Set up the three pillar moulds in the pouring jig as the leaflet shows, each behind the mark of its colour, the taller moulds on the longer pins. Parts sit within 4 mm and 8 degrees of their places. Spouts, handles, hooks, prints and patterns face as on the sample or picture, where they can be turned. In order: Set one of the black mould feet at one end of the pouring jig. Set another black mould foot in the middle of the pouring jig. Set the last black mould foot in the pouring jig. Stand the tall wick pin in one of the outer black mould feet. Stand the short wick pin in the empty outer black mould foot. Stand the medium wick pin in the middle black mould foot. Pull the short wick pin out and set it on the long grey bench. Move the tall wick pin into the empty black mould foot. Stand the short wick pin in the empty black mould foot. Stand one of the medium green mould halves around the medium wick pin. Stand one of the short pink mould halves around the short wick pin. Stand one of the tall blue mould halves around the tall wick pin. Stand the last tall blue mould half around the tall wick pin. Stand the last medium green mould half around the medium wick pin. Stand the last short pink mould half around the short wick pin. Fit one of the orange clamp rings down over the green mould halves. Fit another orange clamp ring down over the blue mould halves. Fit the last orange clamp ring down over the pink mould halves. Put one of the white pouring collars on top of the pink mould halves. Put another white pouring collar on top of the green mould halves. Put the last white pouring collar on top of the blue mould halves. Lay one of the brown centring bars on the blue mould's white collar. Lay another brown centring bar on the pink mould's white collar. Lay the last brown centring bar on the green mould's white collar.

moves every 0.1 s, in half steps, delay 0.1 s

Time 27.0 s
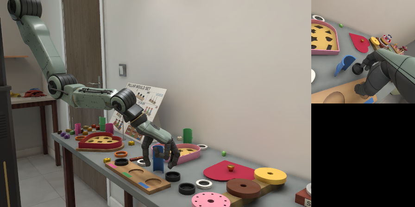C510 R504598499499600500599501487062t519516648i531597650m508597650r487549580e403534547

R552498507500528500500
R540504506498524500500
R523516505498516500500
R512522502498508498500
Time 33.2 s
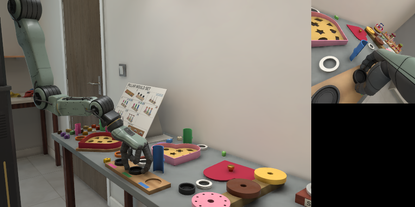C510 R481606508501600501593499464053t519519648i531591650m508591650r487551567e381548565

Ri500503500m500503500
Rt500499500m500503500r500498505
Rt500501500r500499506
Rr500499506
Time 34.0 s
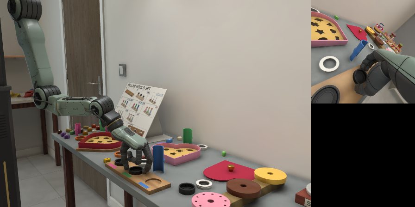C510 R481606508501600501593499464058t519517648i531594650m508594650r487549578e381548565

R500490500t500498501i500503500m500502500
R500470500
R491446504t500499500
R479424510
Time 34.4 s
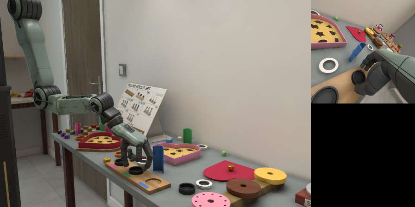C510 R480602508501600501593499464062t519516649i531596650m508596650r487549579e381548565

R466412515500500500500
R453408521
R446412525
R446420525
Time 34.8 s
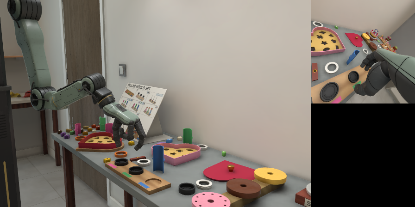C510 R472582512502600500593498464062t519516649i531597650m508596650r487549579e376549568

R455436521
R466456515
R479474510
R493490505
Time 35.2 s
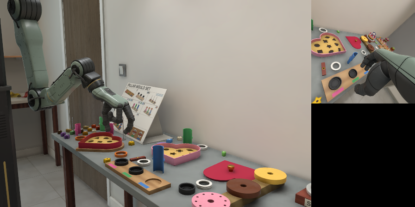C510 R463569516502600500593498464062t519516649i531597650m508596650r487549579e372550570

hold
hold
B500500502
B500500506
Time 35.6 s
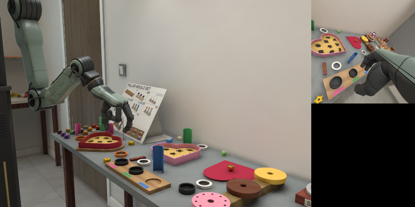C510 R462569516501600501593499464062t519516649i531597650m508596650r487549579e372550570

B500500513
B500500520
B500500526
B500500532
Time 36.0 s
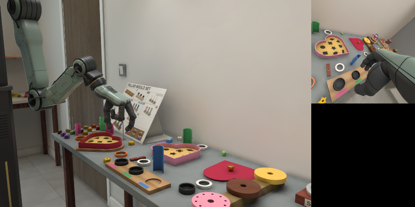C510 R465569522501600501595499469062t519516649i531597650m508596650r487549579e372550571

B500500538
R500498502 B500500544
B500500549
R500500502 B500500553
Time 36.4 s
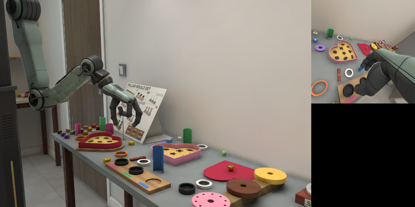C510 R469569537501600501598499481062t519516649i531597650m508596650r487549579e371550574

B500500556
B500500560
B500500563
B500500565
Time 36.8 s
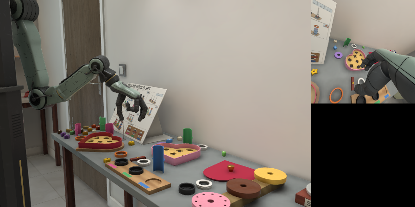C510 R473569561501600501600499499062t519516649i531597650m508596650r487549579e369550579

B500500566
B500500566
B500500566
R500500500 B500500566
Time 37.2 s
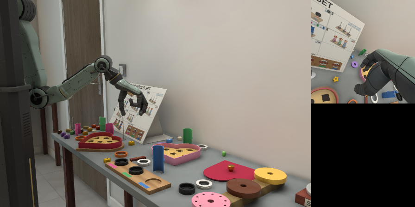C510 R471569587501600501598499519062t519516649i531597650m508596650r487549579e366550584

B500500565
B500500563
B500500560
B500500557
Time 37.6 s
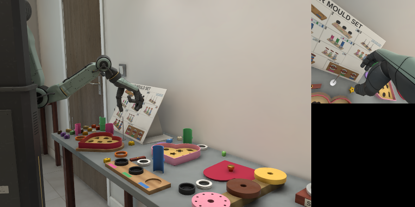C510 R465569613500600501592499539062t519516649i531597650m508596650r487549579e363550589

B500500554
B500500549
B500500544
B500500538
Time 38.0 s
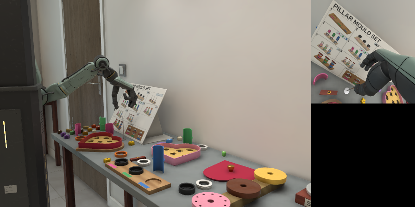C510 R456569632500600501585499553062t519516649i531597650m508596650r487549579e359550592

B500500532
B500500527
B500500521
R500500498 B500500514
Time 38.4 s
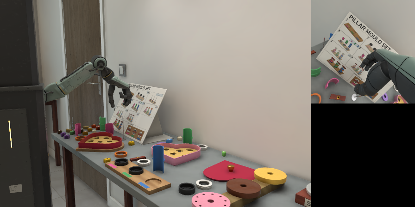C510 R449569643500600501579499561062t519516649i531597650m508596650r487549579e356550593

R502500498 B500500507
B497500502
B489500500
B478500499
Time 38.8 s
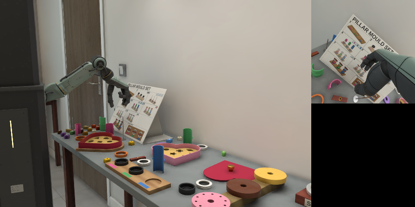C510 R448569644500600501578499562062t519516649i531597650m508596650r487549579e356550593

R501498494 B467500499
B458500499
B451500499
B446500500
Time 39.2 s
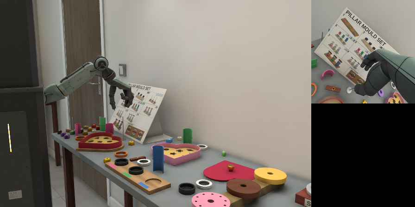C510 R454569628500600501578499562062t519516649i531597650m508596650r487549579e360550580

B445500500
B446500500
B450500500
B457500500
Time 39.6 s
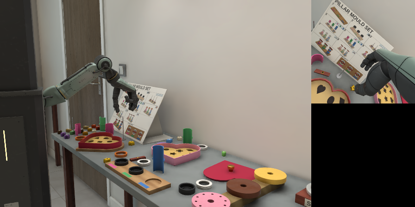C510 R461569605500600501578499562062t519516649i531597650m508596650r487549579e368550557

B465500500
B475500500
B486500500
B496500498
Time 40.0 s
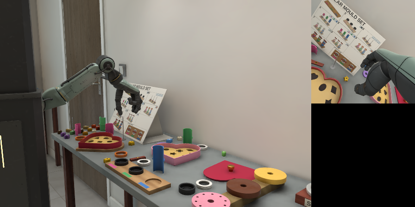C510 R466569591500600502578499562062t519516649i531597650m508596650r487549579e373550542

B500500493
B501500486
B500500479
B500500472
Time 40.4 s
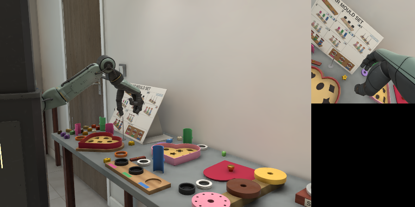C510 R468569589500600501580499560062t519516649i531597650m508596650r487549579e374550541

R501500496 B500500465
R500500498 B500500459
B500500454
B500500449
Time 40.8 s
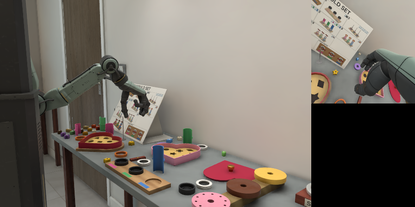C510 R476569575500600501586499550062t519516649i531597650m508596650r487549579e376550539

B500500445
B500500441
B500500438
R500500500 B500500435
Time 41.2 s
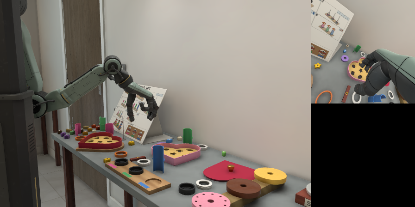C510 R485569554500600501594499534062t519516649i531597650m508596650r487549579e380550536

B500500434
B500500434
B500500435
B500500436
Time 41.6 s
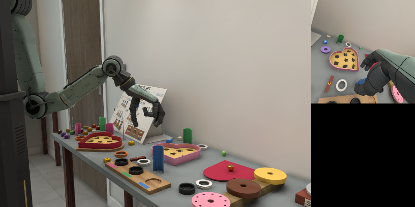C510 R490569528501600501599499515062t519516649i531597650m508596650r487549579e384550532

B500500438
B500500441
B500500445
B500500449
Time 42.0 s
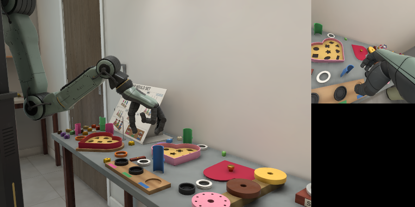C510 R490569503501600501600499495062t519516649i531597650m508596650r487549579e387550527

B500500454
B500500459
B500500465
R500500502 B500500472
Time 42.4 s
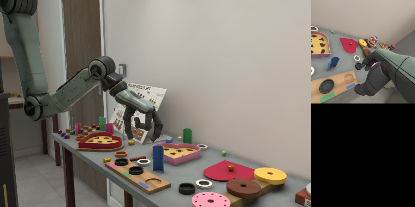C510 R487569485501600501598499482062t519516649i531597650m508596650r487549579e389550523

B500500479
B500500486
R500498502
hold
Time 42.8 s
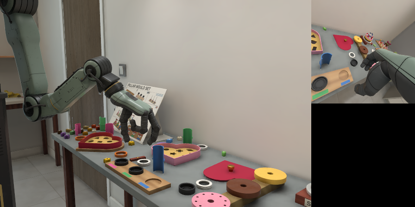C510 R485569478501600501597499476062t519516649i531597650m508596650r487549579e389550521

hold
hold
R516512499500502500500
R535524497500506500500
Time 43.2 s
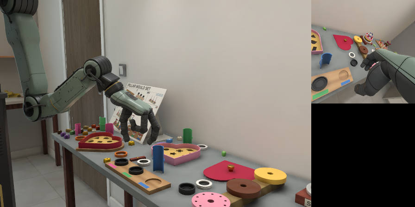C510 R486569478501600501597499476062t519516649i531597650m508596650r487549579e389550521

R557538494500508500500
R573552491500510500500
R584558491498512500500
R587560494498514500500
